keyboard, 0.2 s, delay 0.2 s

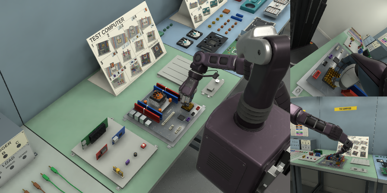R 197 1001 935, 0 100 0, -61 0 -79, 16, tips 13 26 103, 20 53 105, 5 55 104, -9 34 55, -18 33 49. Base. Camera 1043, 0 72 70, 100 0 0

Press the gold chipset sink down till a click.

> f5 s1 z5
